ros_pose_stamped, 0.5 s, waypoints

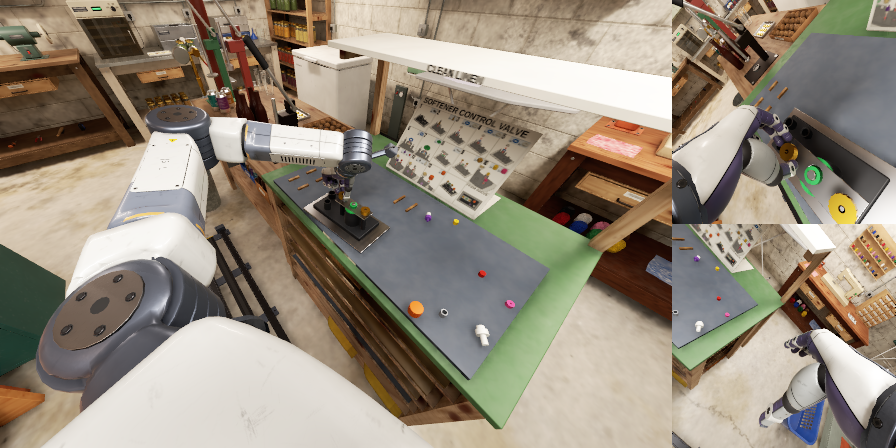R 289 -346 1195, 0 0 -100, 100 0 0, 96, tips 15 -12 123, 21 106 124, 4 106 125, -13 107 122, -28 104 102. L 550 352 964, 1 -1 -100, -53 -85 0, 28, tips 15 -25 124, 24 -68 125, 6 -69 125, -10 -40 66, -21 -39 59. Base. Head 37 47. Camera 114 48 1399, 54 41 -73, 60 -80 0
right_pose: {position: {x: 0.2892, y: -0.3459, z: 1.1946}, orientation: {x: 0.707, y: 0.707, z: -0.001, w: 0.000}}
right_gripper: {position: 0.0960}
right_thumb: {thumb_x: 0.0150, thumb_y: -0.0120, thumb_z: 0.1231}
right_index: {index_x: 0.0211, index_y: 0.1056, index_z: 0.1242}
right_middle: {middle_x: 0.0040, middle_y: 0.1063, middle_z: 0.1253}
right_ring: {ring_x: -0.0125, ring_y: 0.1067, ring_z: 0.1216}
right_little: {little_x: -0.0281, little_y: 0.1044, little_z: 0.1022}
left_pose: {position: {x: 0.5500, y: 0.3525, z: 0.9642}, orientation: {x: 0.961, y: -0.275, z: 0.006, w: 0.002}}
left_gripper: {position: 0.0279}
left_thumb: {thumb_x: 0.0147, thumb_y: -0.0254, thumb_z: 0.1242}
left_index: {index_x: 0.0237, index_y: -0.0679, index_z: 0.1251}
left_middle: {middle_x: 0.0064, middle_y: -0.0686, middle_z: 0.1248}
left_ring: {ring_x: -0.0098, ring_y: -0.0403, ring_z: 0.0660}
left_little: {little_x: -0.0212, little_y: -0.0392, little_z: 0.0592}
base: {forward: 0.0000, left: 0.0000, turn_left: 0.000}
head: {pan: 0.646, tilt: 0.820}

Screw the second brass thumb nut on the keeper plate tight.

right_pose: {position: {x: 0.2900, y: -0.3459, z: 1.1951}, orientation: {x: 0.707, y: 0.707, z: 0.000, w: 0.000}}
left_pose: {position: {x: 0.5488, y: 0.3529, z: 0.9646}, orientation: {x: 0.999, y: -0.035, z: -0.002, w: -0.001}}
left_gripper: {position: 0.0278}
left_thumb: {thumb_x: 0.0147, thumb_y: -0.0257, thumb_z: 0.1241}
left_index: {index_x: 0.0237, index_y: -0.0675, index_z: 0.1251}
left_middle: {middle_x: 0.0064, middle_y: -0.0677, middle_z: 0.1248}
left_little: {little_x: -0.0210, little_y: -0.0394, little_z: 0.0592}
base: {forward: 0.0000, left: -0.0002, turn_left: 0.000}
head: {pan: 0.645, tilt: 0.820}
